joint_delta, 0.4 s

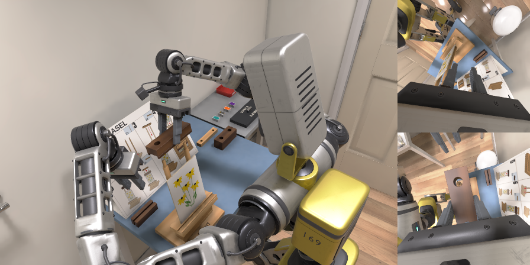R joints 114 -7 -67 60 -62 102 -12, 358 140 1163, -18 32 -93, 98 8 -16, 43. L joints 146 70 -111 104 -48 106 163, 333 296 1121, -2 -31 -95, 85 49 -18, 30. Torso joints 336. Base. Camera -173 549 1722, 55 -54 -64, -73 -68 -5

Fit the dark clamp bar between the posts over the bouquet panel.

R487508498545501480528490
